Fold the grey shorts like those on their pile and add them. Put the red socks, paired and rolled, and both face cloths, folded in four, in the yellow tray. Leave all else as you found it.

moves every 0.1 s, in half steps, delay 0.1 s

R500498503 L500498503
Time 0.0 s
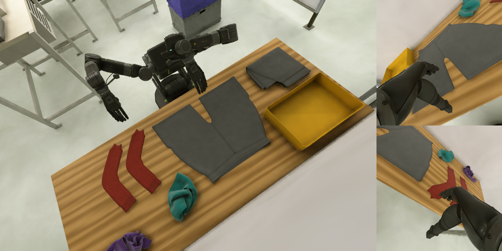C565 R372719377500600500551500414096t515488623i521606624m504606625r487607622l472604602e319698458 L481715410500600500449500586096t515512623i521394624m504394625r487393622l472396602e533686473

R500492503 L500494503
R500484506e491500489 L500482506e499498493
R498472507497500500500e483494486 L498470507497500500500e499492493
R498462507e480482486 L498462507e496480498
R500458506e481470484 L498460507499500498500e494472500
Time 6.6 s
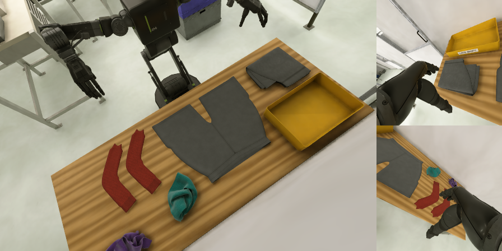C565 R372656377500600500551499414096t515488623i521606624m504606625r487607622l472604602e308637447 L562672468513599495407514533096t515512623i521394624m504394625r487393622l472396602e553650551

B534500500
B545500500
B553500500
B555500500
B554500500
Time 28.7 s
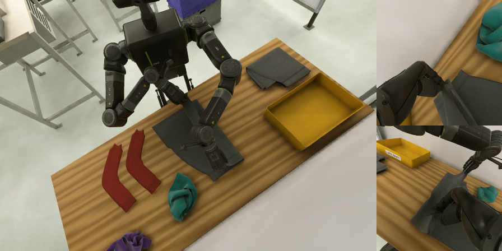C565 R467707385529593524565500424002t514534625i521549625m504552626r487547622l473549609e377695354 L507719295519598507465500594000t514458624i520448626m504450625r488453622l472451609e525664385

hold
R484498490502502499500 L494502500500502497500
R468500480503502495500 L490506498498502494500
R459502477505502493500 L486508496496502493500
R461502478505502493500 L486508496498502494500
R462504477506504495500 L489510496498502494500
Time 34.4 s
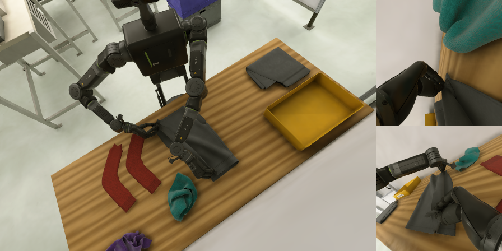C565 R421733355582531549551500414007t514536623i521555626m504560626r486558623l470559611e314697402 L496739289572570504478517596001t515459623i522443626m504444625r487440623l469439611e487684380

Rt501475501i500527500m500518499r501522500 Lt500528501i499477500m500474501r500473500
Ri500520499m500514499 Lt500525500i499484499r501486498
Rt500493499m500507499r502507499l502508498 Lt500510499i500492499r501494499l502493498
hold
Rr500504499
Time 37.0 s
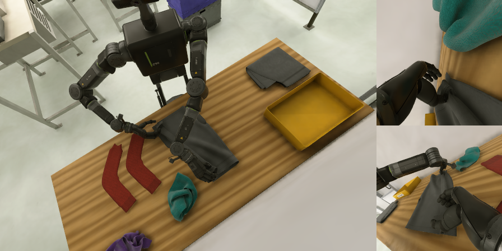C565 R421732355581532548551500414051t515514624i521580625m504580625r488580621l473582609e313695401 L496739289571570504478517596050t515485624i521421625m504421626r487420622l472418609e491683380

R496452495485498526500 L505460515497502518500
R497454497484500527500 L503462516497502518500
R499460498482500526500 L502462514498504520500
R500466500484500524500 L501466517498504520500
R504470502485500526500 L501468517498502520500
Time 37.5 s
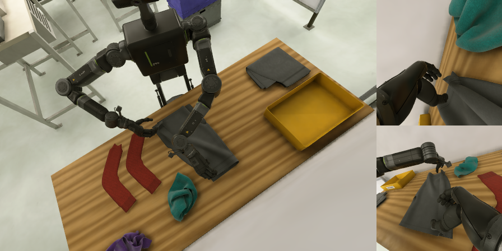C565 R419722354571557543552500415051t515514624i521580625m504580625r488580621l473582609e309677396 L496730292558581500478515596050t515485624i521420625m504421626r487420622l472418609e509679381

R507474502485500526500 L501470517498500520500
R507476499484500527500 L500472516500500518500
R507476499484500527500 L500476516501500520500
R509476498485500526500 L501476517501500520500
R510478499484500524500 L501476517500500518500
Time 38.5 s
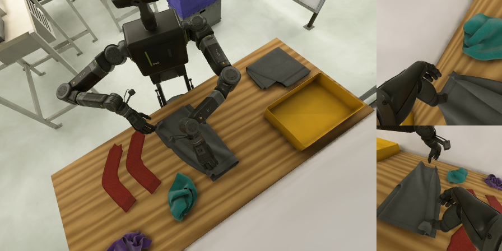C565 R422712351531593519551500414051t515514624i521580625m504580625r488580621l473582609e319682382 L494717301523597500474506596050t515485624i521420625m504421626r487420622l472418609e527677387

R516488500485500526500 L498482520500500518500
R517490501485500526500 L498482520501500520500
R517492501484500527500 L500484521501498520500
R518494500484500527500 L500488521500498518500
R518494500485498526500 L500488521500500518500
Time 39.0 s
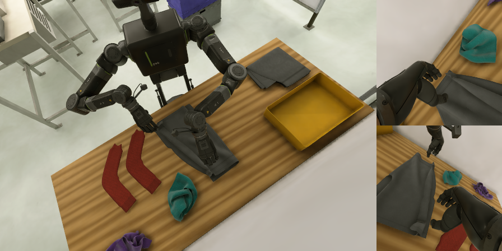C565 R425711350510599506551500414051t515514624i521580625m504580625r488580621l473582609e334686368 L493714306508600500473502596050t515485624i521420625m504421626r487420622l472418609e533678391

R514496501490498516500 L499490514500500513500
hold
R500498503
R498496504500500500500 L500498503
R500498503
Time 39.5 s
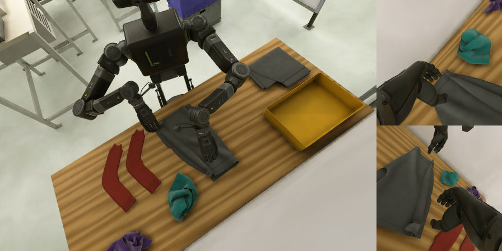C565 R427710350500600500552500414051t515514624i521580625m504580625r488580621l473582609e339687364 L492712308500600500473500596050t515485624i521420625m504421626r487420622l472418609e535678392

hold
R501498502
R510500502500498500500t500495500i500505500m500505500r500505500l500504500
R529508504500490500500t500490500i500511500m500510500r500511500l500509500e521504487
R545516506500484500500t500485500i500515500m500515500r500515500l500512498
R548520507500484500500t500483500i500516500m500517500r500513500l500512496 L501498502
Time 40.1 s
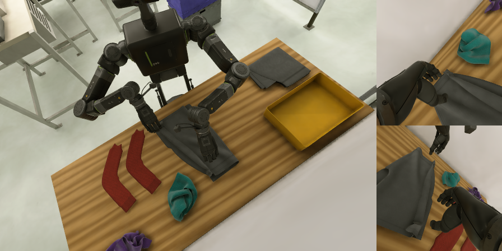C565 R431712350500600500556500417065t515507624i521587625m504587625r488588622l472589609e343688362 L492713308500600500473500596050t515485624i521420625m504421626r487420622l472418609e535678392

R545522506500484500500t500483499i500513500m500517500r500516500l500513494
R542524506499482498500
R542528506499480498500i500505499l499507497
R539532506500480500500l499503498
R535534504500480500500r500501500
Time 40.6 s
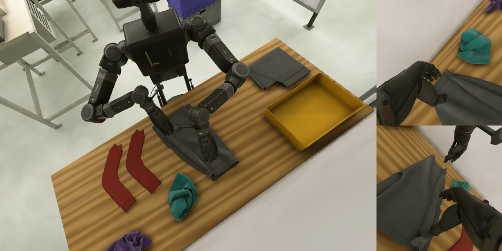C565 R444720351500600501571501429096t515488623i521605624m504606625r487606622l472603603e351693360 L493713308500600500473500596050t515485624i521420625m504421626r487420622l472418609e535678392

R529534504499480498500
R525538505499482498500l500499501
R520542504500486500500
R515544503500488500500l501500500
R513548502500492500500l500501499
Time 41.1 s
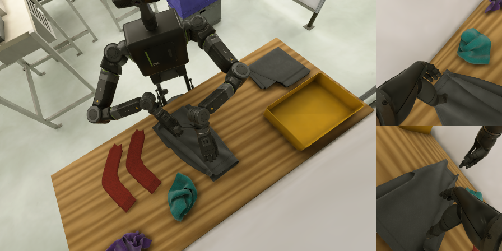C565 R450730352500600500580501440096t515488623i521605624m504606625r487607622l472603603e353698361 L493713308500600500473500596050t515485624i521420625m504421626r487420622l472418609e535678392

R510548502499496498500
R505548503499496498500e498516513
R503538503500496500500
R501520502
hold
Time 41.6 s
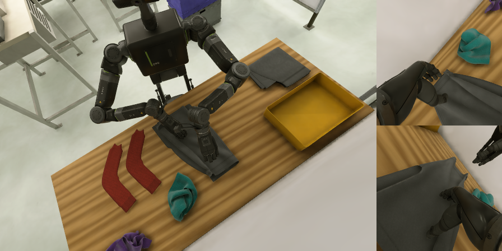C565 R452742352500600500583501444096t515488623i521605624m504606625r487607622l473601604e353702364 L493713308500600500473500596050t515485624i521420625m504421626r487420622l472418609e535678392

hold
hold
hold
R498498501
hold
R498496501
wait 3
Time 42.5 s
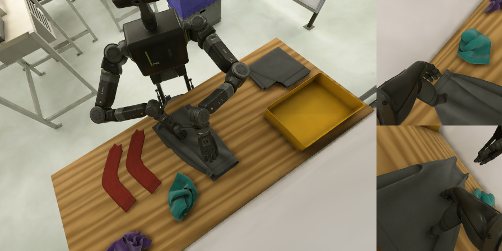C565 R451742352500600500583500444096t515488623i521605624m504606625r487607622l473601604e353702364 L493713308500600500473500596050t515485624i521420625m504421626r487420622l472418609e535678392

R489498493
R478498487500502500500
R474498482
R476498484499502498500
R476498484
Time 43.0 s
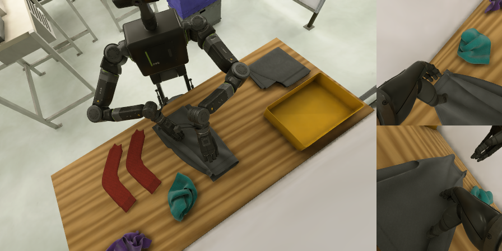C565 R446742348500600500582500443096t515488623i521605624m504606625r487607622l473601604e348700365 L493713308500600500473500596050t515485624i521420625m504421626r487420622l472418609e535678392

R477498485500502500500
R476498484
R474498482500502500500
R476498484500502500500
R473498484498504501500
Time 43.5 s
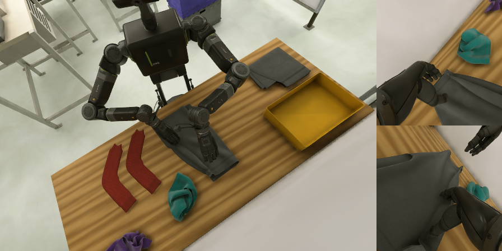C565 R440742343500600500581500442096t515488623i521605624m504606625r487607622l473601604e342698367 L493713308500600500473500596050t515485624i521420625m504421626r487420622l472418609e535678392

R474498485
R476498484500502500500
R476498484
R476498484500502500500
R476498484500504500500
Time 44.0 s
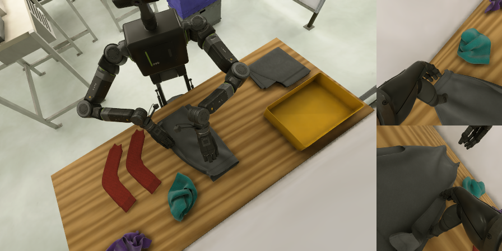C565 R433742339500600500580500440096t515488623i521605624m504606625r487607622l473601604e336695370 L493713308500600500473500596050t515485624i521420625m504421626r487420622l472418609e535678392

R476498484
R476496484500502500500
R474496482
R476494484500504500500
R476492487500506500500
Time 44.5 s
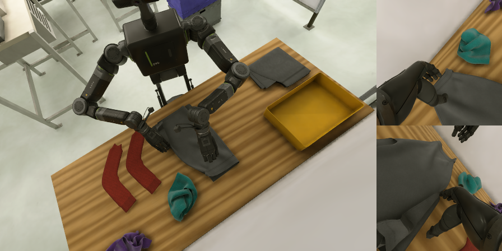C565 R426742333500600500578500438096t515488623i521606624m504606625r487607622l473601604e332692372 L492713308500600500473500596050t515485624i521420625m504421626r487420622l472418609e535678392

R478486490500508500500e487482503
R482478491498508501500
R488472495498508501500
R489470496500508500500
R492468499500506500500
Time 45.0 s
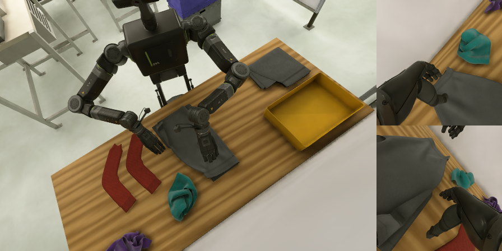C565 R421736331500600500573500431096t515488623i521606624m504606625r487607622l473601604e328688373 L492713308500600500473500596050t515485624i521420625m504421626r487420622l472418609e535678392

R494468500500504500500
R496468501500504500500
R496468501500506500500
R496466501500506500500
R497466503500504500500
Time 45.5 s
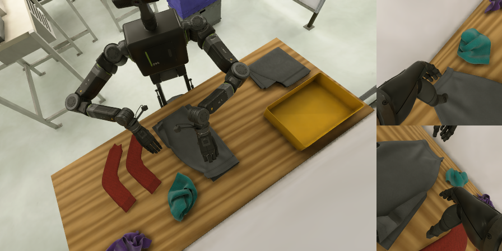C565 R419728330500600500570500429096t515488623i521606624m504606625r487607622l473601604e327685373 L492713308500600500473500596050t515485624i521420625m504421626r487420622l472418609e535678392

R498466504500504500500
R500470503500504500500
R500480503
hold
hold
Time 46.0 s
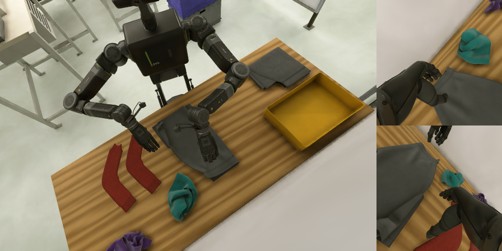C565 R419723331500600500568500427096t515488623i521606624m504606625r487607622l473601604e327683372 L492713308500600500473500596050t515485624i521420625m504421626r487420622l472418609e535678392

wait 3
R503498503
hold
R503498503
hold
hold
R513498518498502501500t500507501i500497501m500497500r500497500l500496502
R524498532498504501500t500513501i500492501m500491500r500491500l500492504
R530500538500506500500t500515501i500489501m500488500r500488500l500489505
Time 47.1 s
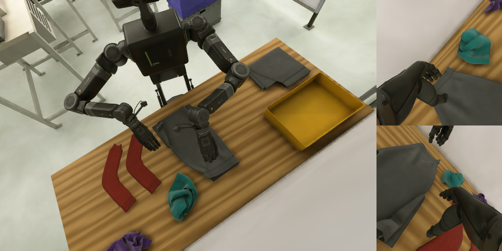C565 R421723334500600499567500426093t515495624i521602625m504603625r487603622l473596606e329684371 L492713308500600500473500596050t515485624i521420625m504421626r487420622l472418609e535678392

R530500538500506500500t500513500i500488500m500488500r500489500l500489503
R528502539500504500500t500513500i500489500m500488500r500488500l500488501
R527502540500504500500t500514500i500489500m500488500r500488500l500489500
R525504539501506502500t500515500i500489500m500488500r500488500l500490500
R525504539501506502500t500512500i500489500m500488500r500488500l500495500
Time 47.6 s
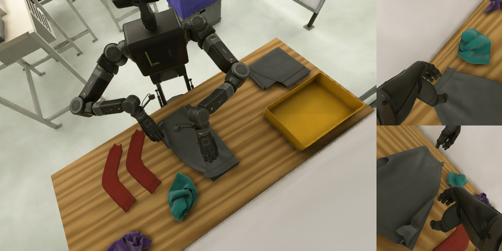C565 R429724344500600500563500422052t515516624i521583626m504583625r488584622l473578609e335689367 L492713308500600500473500596050t515485624i521420625m504421626r487420622l472418609e535678392

R524506540500506500500t500508500i500488500m500488500r500488500l500495500e527512485
R524506540500506500500t500501500i500493500m500490500r500493500l500496500e525514486
R522506539500506500500t500502500i500494500m500495500r500495500
R521508540500504500500i500498500m499500500r500497500
R519510541500504500500t501509498i500494499m500499499
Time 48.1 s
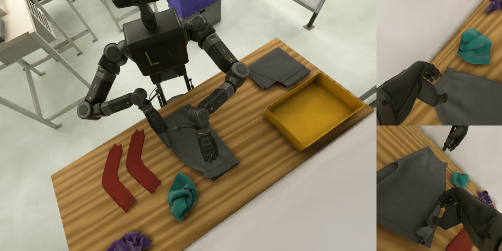C565 R435726354500600500559500419032t515524624i521571626m504571625r488571622l473572609e343694364 L493713308500600500473500596050t515485624i521420625m504421626r487420622l472418609e535678392

R519512541500506500500t500501500i500498500m500499500
R517516541500506500500
R515518540500506500500
R514522538500506500500i500501500
R511526535500506503500t500499500
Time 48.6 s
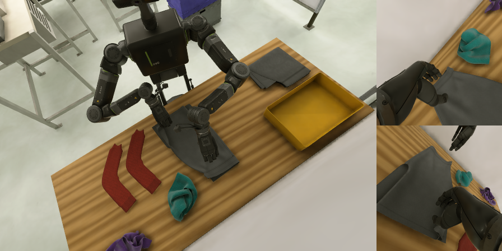C565 R439731365501600500554500416029t515525624i521569626m504570625r488570622l473572609e351701364 L493713308500600500473500596050t515485624i521420625m504421626r487420622l472418609e535678392

R511532528500506503500
R510538521500504500500
R506540513
R502538509e493512511
R500524506
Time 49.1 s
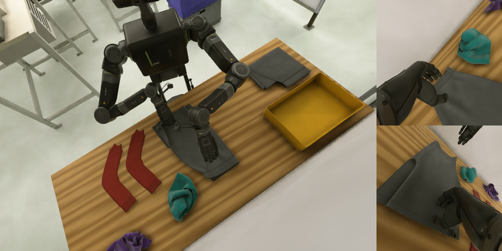C565 R441742369500600500552500414030t515524624i521569625m504570625r488570622l473572609e354708367 L493713308500600500473500596050t515485624i521420625m504421626r487420622l472418609e535678392

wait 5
R500498500
hold
hold
hold
R490498495
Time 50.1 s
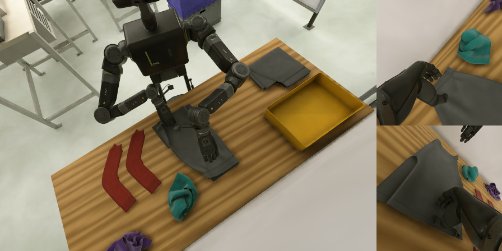C565 R441743369500600500552500414030t515524624i521569625m504570625r488570622l473572609e354708367 L493713308500600500473500596050t515485624i521420625m504421626r487420622l472418609e535678392

R481498490
R477498488
R477498488
R478498487
R480498488
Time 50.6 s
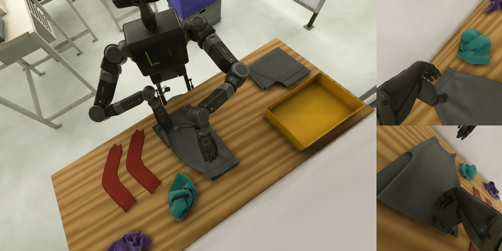C565 R435743366500600500552500414030t515524624i521569625m504570625r488570622l473572609e346704369 L493713308500600500473500596050t515485624i521420625m504421626r487420622l472418609e535678392

R478498487
R478498487
R480498488
R478498490
R477498488
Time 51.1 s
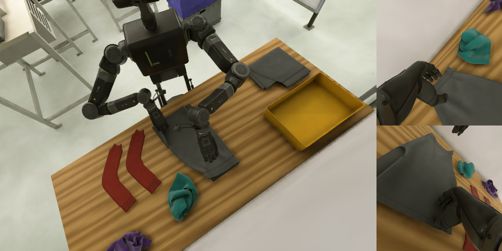C565 R429743362500600500552500414030t515524624i521569625m504570625r488570622l473572609e338700371 L493713308500600500473500596050t515485624i521420625m504421626r487420622l472418609e535678392

R480498488
R480498488
R478498487e477476507
R478498487
R480498488
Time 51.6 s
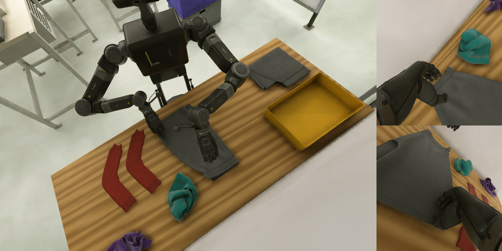C565 R423743358500600500552500414030t515524624i521569625m504570625r488570622l473572609e331695374 L492713308500600500473500596050t515485624i521420625m504421626r487420622l472418609e535678392

R480498488
R478498487
R478498487
R480498488
R480498488
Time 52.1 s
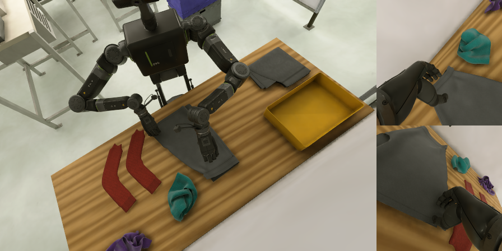C565 R417743354500600500552500414030t515524624i521569625m504570625r488570622l473572609e325690377 L492713308500600500473500596050t515485624i521420625m504421626r487420622l472418609e535678392

R480498488
R480498488
R480496488
R478496487
R478496487
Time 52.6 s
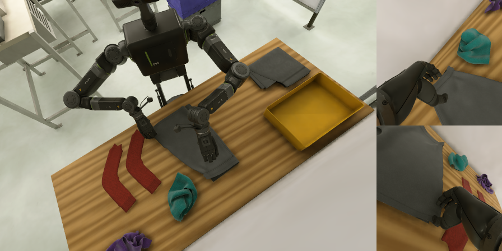C565 R412742350500600500552500414030t515524624i521569625m504570625r488570622l473572609e320686381 L492713308500600500473500596050t515485624i521420625m504421626r487420622l472418609e535678392

R480498488
R481498490
R489498493
hold
hold
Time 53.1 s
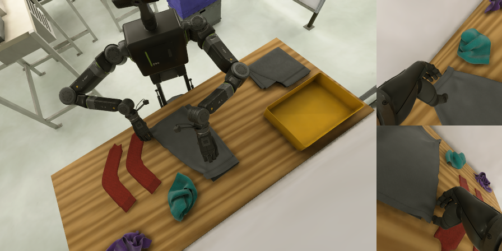C565 R408742348500600500552500414030t515524624i521569625m504570625r488570622l473572609e318683383 L492713308500600500472500596050t515485624i521420625m504421626r487420622l472418609e535678392

hold
hold
hold
R501498504
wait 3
R500488497 L491498523t500506500i500495500m500495500r500495500l500494500
R498478491 L479500544498498501500t500511500i500489500m500489500r500489500l500490499
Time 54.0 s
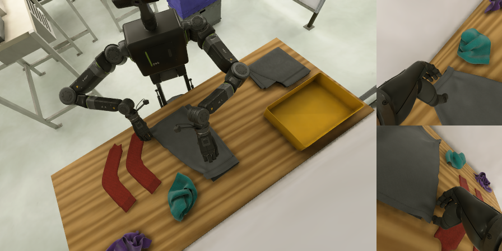C565 R408742348500600500552500414030t515524624i521569625m504570625r488570622l473572609e318682383 L492713309500600500472500596052t515486624i521419625m504420626r487419622l472417609e536679393

R495472488 L476502552t500516500i500485500m500484500r500484500l500487498
R495472488 L476502552t500518500i500484500m500483500r500483500l500487496
R495474488 L476504549502498499500t500517499i500487500m500483500r500486500l500488495
R495476485 L476508549l500492496e505504506
R498476486 L476508549i500495499r500494499l500495497e506504508
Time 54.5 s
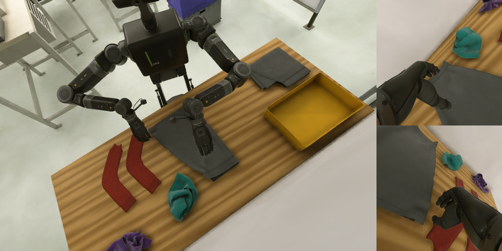C565 R406736344500600500552500414030t515524624i521569625m504570625r488570622l473572609e317679383 L485714321500600500471500596096t515510624i521398625m504396626r487397622l472399604e538682396

R500474487 L479508549501498502500e506510508
R501474489 L479512549e502514506
R502474487500498500500 L479512549500498500500e498514504
R502476487500494500500 L479512549e500514506
R504480489500490500500 L479514549e498514504
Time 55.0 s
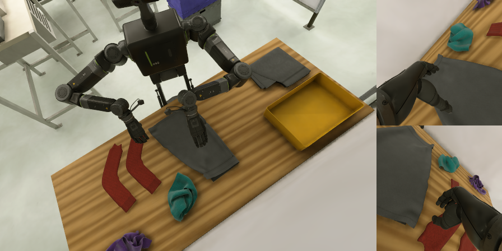C565 R406729340500600500553500415030t515524624i521569625m504570625r488570622l473572609e317677382 L479717334500600500469500595096t515512623i521394624m504393626r487393621l472398603e539685397

R504478489500490500500 L479516549500498500500e497514503
R505478490500490500500 L479516547
R504478489498488501500 L479516547501498502500
R505480488498488501500 L479518549
R507480489500488500500 L480520551502496499500
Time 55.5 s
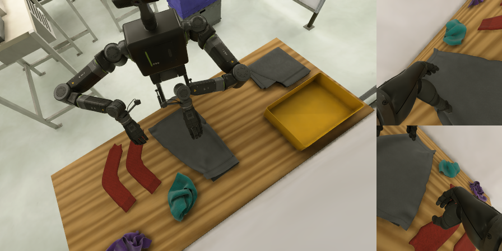C565 R407724336499600500562500422030t515524624i521569625m504570625r488570622l473572609e317675381 L472723348500600500468500595096t515512623i521394624m504393626r487393621l472398603e538690399

R507480489500490500500 L482520547
R507480489499490498500 L482520547500496500500
R508480488499488498500 L484524546500496500500
R505482488500488500500 L484528543501496502500e488520502
R507482489500488500500 L484534540501496502500e487522503
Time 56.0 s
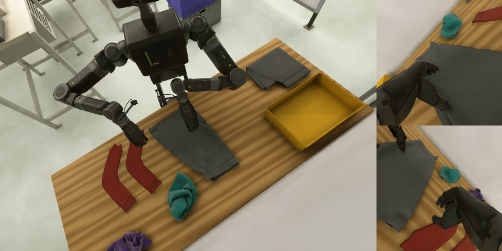C565 R408720333500600500569500428030t515524624i521569625m504570625r488570622l473572609e318674380 L468728359500600500464500593096t515512623i521394624m504393626r487393621l472398603e535696399

R508482488500490500500 L488538532500496500500e488526508
R508482488500490500500 L490544525500496500500e488526510
R508484488500488500500 L494550518
R509486489500490500500 L498548510
R508490494500494500500 L500530506
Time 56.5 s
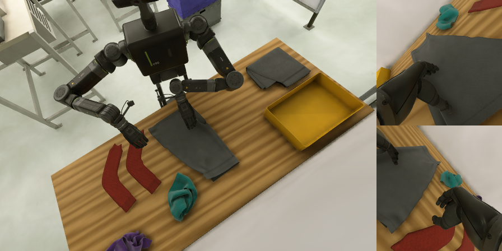C565 R410716329500600500577500436030t515524624i521569625m504570625r488570622l473572609e320674377 L465741366500600500461500592096t515512623i521394624m504393626r487393621l472398603e533703402

hold
hold
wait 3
L503500500
hold
hold
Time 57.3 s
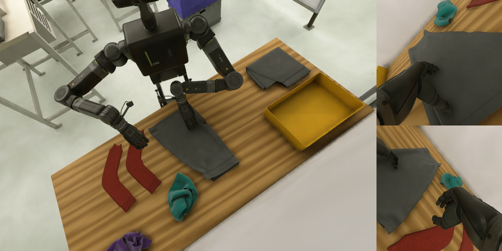C565 R410715329500600500578500437030t515524624i521569625m504570625r488570622l473572609e321674377 L465743366500600500461500592096t515512623i521394624m504393625r487393621l472398603e533704403

L501498502
Lm500500499
hold
R501498502 L503498503
L507498505
L511498507
L512498508
L512498511
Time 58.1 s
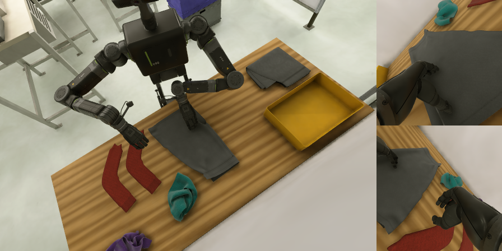C565 R410715329500600500578500437030t515524624i521569625m504570625r488570622l473572609e321674377 L466743367500600500461500592096t515512623i521394624m504393625r487393621l472398603e535703404

L512498511
L512500508
L512500508
L512498508
L512498508
